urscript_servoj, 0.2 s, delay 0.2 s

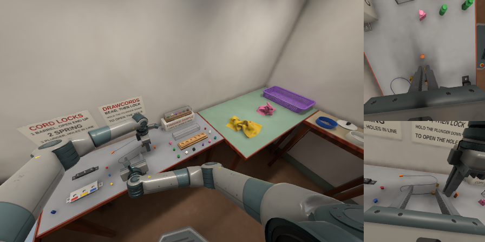R joints 39 0 -88 91 -25 -77 -99, 598 193 60, 88 23 -42, 25 -97 0, 75. L joints 67 21 -86 75 -110 80 -21, 668 109 24, 0 0 -100, -97 -24 0, 14. Torso joints 800. Base. Camera 138 -16 731, 72 -15 -67, -21 -98 0
servoj([0.6811, -0.0085, -1.5302, 1.5802, -0.4346, -1.3389, -1.7306]) # right
rq_move(106) # right
servoj([1.1651, 0.3625, -1.5042, 1.3082, -1.9251, 1.3969, -0.3593]) # left
rq_move(228) # left
set_torso([0.800])
set_base([0.000, 0.000, 0.0000])

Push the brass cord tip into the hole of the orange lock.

servoj([0.6781, -0.0061, -1.5318, 1.5932, -0.4384, -1.3506, -1.7329]) # right
servoj([1.1648, 0.4249, -1.5014, 1.3684, -1.9198, 1.3999, -0.3623]) # left
set_base([0.000, 0.000, -0.0006])
